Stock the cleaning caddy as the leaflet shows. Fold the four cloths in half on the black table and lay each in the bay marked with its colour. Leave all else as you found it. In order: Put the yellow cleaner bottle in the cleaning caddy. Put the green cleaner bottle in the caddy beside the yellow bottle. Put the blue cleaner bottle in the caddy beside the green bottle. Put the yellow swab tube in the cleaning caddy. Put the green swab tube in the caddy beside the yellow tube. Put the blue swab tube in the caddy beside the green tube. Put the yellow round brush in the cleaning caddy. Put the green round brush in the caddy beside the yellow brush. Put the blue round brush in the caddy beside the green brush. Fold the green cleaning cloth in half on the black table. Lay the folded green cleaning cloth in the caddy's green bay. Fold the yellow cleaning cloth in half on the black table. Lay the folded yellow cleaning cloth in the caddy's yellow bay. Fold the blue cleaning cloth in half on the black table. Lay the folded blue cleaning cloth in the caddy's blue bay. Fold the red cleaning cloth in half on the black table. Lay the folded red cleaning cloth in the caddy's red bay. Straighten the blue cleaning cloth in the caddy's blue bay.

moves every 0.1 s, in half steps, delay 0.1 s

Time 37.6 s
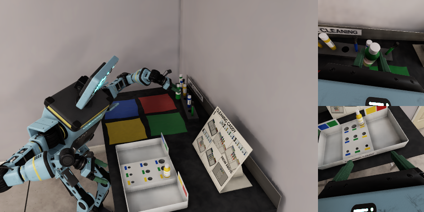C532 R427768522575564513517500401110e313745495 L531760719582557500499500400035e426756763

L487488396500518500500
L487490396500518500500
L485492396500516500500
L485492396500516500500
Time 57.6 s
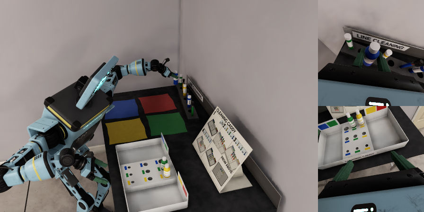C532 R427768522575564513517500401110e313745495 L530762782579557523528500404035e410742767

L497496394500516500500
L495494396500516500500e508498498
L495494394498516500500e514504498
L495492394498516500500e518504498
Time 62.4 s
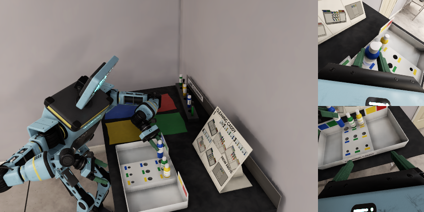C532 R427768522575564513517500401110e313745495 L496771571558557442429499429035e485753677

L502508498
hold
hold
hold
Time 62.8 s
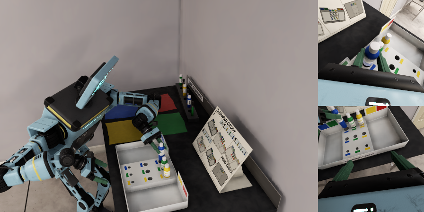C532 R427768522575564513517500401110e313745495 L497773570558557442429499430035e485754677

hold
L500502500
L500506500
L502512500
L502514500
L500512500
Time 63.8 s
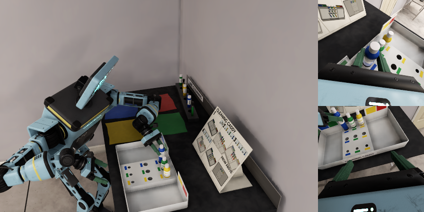C532 R427768522575564513517500401110e313745495 L497776570558557441429499430035e485756677

L498502502
L498504502
L500508502
L500510500
L500514500
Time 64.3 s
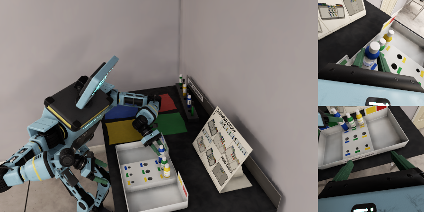C532 R427768522575564513517500401110e313745495 L497777571558557442429499430035e485757677

L500518500
L500522502
L500524500
L500524500
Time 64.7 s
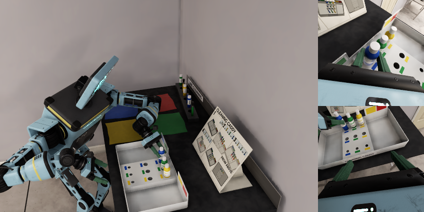C532 R427768522575564513517500401110e313745495 L497781571558557442429499430035e485759678

L500522500
L500518500
L500514500
L500508500
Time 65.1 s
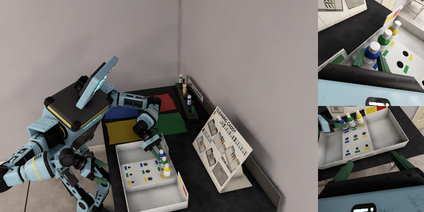C532 R427768522575564513517500401110e313745495 L497786571558557441429499430035e484761678

L500510502502500500500
hold
hold
L500510500502500502511
hold
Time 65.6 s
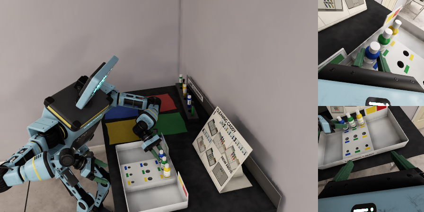C532 R427768522576564513517500401110e313745495 L497786571558556441429500430035e484762678

hold
hold
hold
hold
hold
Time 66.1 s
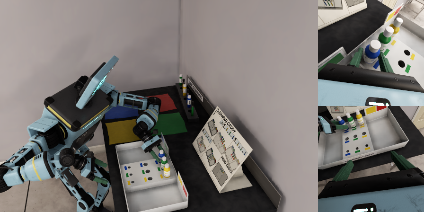C532 R427768522575564513517500401110e313745495 L497788571557557442429500430046e484762678

L498496504
L494490506
L490482512
L484474516
L480464520
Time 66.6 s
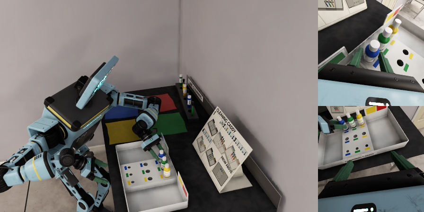C532 R427768522575564513517500401110e313745495 L496785572557557442429500430046e485761679

L476456524
L472444528
L472438534
L484442544
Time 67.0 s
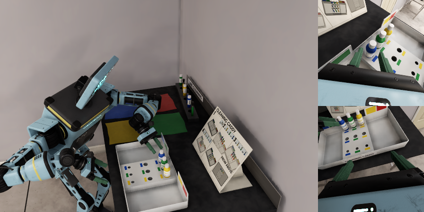C532 R427768522575564513517500401110e313745495 L490776577557557442429500430046e485756682

L502452552
L526466564
L544480574500498500500
L552490582500494500500
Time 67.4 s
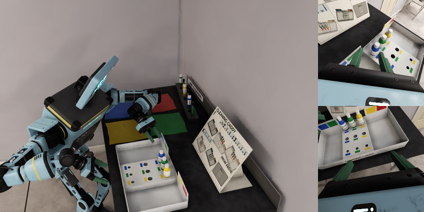C532 R427768522576564513517500401110e312745495 L491765589558557442429500430046e485750692

L551494586500490500497
L545496590500484498500
L543498596500478500500
L541500596500478500500
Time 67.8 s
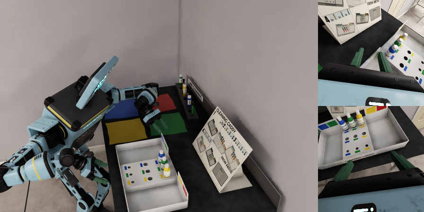C532 R427768522576564513517500401110e312745495 L501763608562557446435500424043e481750712

L541502596502478500496e464488576
L539500598502476500500
L539500598500476500500
L539500596500478500500
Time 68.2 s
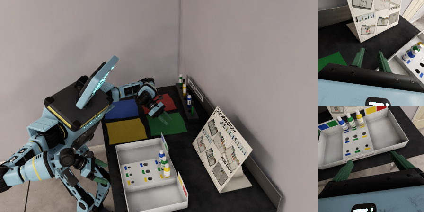C532 R427767522576564513517500401110e312745495 L510763630571557458449500414039e473748728

L539500596500478500496
L537500598500476500500
L531502598500478500500
L523504600500480500500
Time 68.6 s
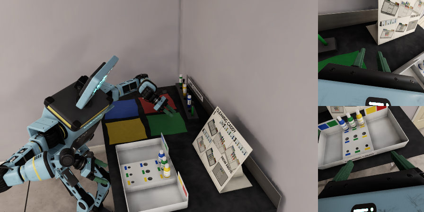C532 R427768522575564513517500401110e312745495 L518763651577557471464500407035e462747742

L515504602500482500500
L507506602500484500500
L503508602500484500500
L503508602500484500500e426494542
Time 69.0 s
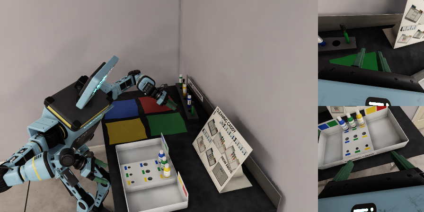C532 R427768522576564513517500401110e312745495 L522764674580557481478500403035e447745754

L503508602500484500500e426498536
L503506602500484500500e426490530
L503508602502484500500e430484524
L501508602502484500500e432488520
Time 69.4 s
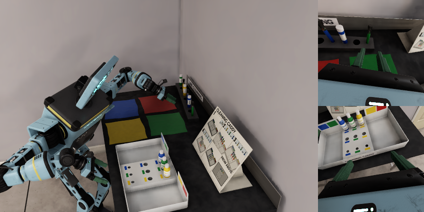C532 R427768522576564513517500401110e313745495 L522766696582557491490499401035e430743762

L501506604500484500500e436494516
L503508604500484500500
L503508602500484500500
L501508602500482500500
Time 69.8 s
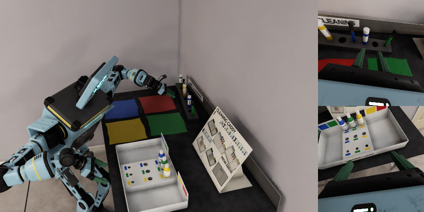C532 R427767522576564513517500401110e313745495 L522768719582557501502500400035e416741766

L501508602500482500500e460498504
L501508602500484500500e466502502
L503508602500484500500e470500502
L505510598500486500500e482496500
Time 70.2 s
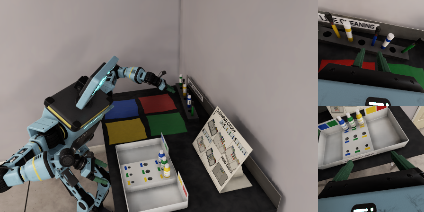C532 R427768522575564513517500401110e313745495 L522770742581557512514500401035e407740767

L509514590500486500500e492498500
L522524570500490500500e512504500
L536532548500494500500e528510500
L546538528
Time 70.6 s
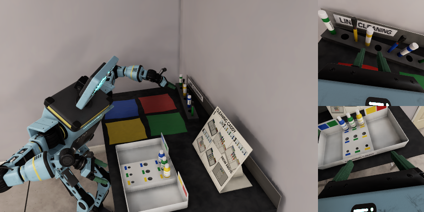C532 R427767522576564513517500401110e313745495 L525773761580557519524500403035e405740767

L548540516
L538532510
L524520506
L510510502
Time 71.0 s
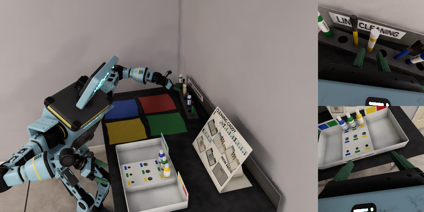C532 R427768522575564513517500401110e313745495 L534781766579557520525500403035e414742766

L502502500
hold
hold
L506500502
L516500504
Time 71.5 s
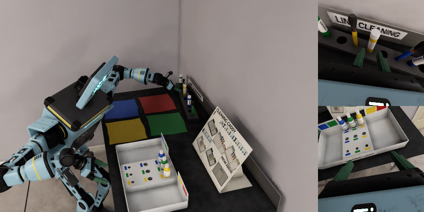C532 R427768522575564513517500401110e313745495 L536782766579557520525500403035e415742766

L526502506
L534504508500498500500
L540504508
L538502508
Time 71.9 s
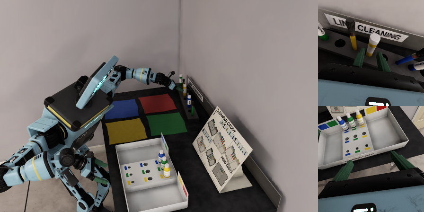C532 R427768522575564513517500401110e313745495 L541783767579557521526500403035e421742765

L528502508
L518500506
L508500502
L502500500
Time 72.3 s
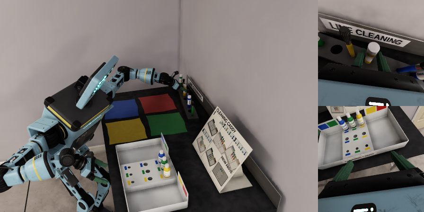C532 R427768522575564513517500401110e313745495 L547783769579557521526500403035e427743763

hold
hold
L500500500500500500492
hold
hold
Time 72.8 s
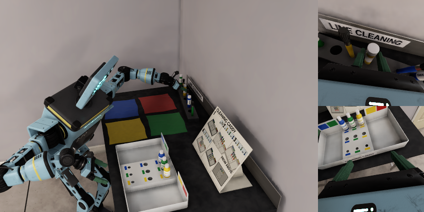C532 R427768522575564513517500401110e313745495 L548783769579557521526500403032e427743763

L500500500500500500492
hold
L500500500500500500492
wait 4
L500496500
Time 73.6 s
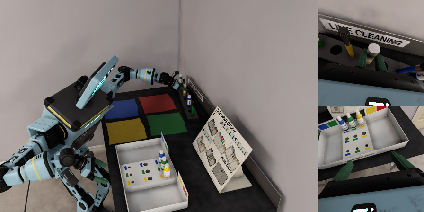C532 R427768522575564513517500401110e313745495 L548783769579557521526500403023e427743763

L500492500
L500486500
L500480500
L500476500
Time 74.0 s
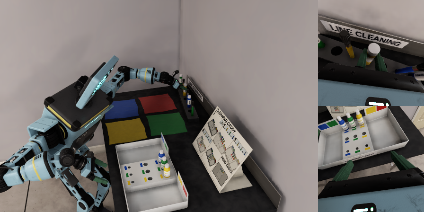C532 R427768522575564513517500401110e313745495 L548781769579557521526500403023e427743763

L500474500e500504500
L500472500e502504500
L498466500e502500500
L494460500e494500502
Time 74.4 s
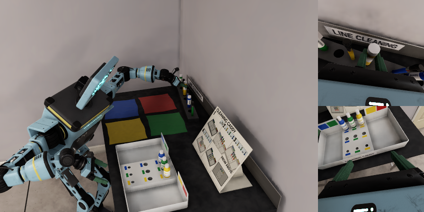C532 R427768522575564513517500401110e313745495 L548776769579557521526500403023e427743763

L486456496
L468452492
L452454484
L446456472500502500500
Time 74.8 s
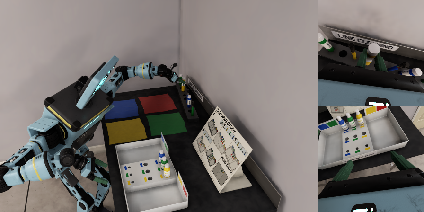C532 R427768522575564513517500401110e313745495 L543765768579557521526500403023e423742764

L448464458500506502500e460498508
L462476436500510502500e478500504
L476484416500514500500e490502502
L485490404500516500500e502500500
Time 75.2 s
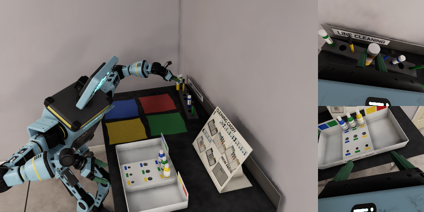C532 R427767522576564513517500401110e313745495 L533758756580557517521500402023e415741766

L489492398500518500500e512500498
L489494394500518500500e522504496
L489494396500518500500
L489494396500518502500
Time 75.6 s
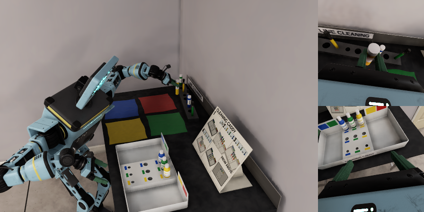C532 R427767522576564513517500401110e313745495 L530756733582557507508500400023e417742766

L489496396500518502500
L489494396500518500500
L489494396498518500500e548510486
L487494396498518500500
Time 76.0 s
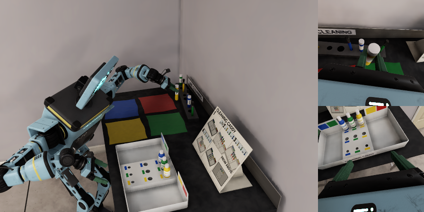C532 R427768522575564513517500401110e313745495 L528755711582558496494501400023e425741764

L487494398500518500500
L487494398500518500500
L489492396500518500500
L489494396500518500500
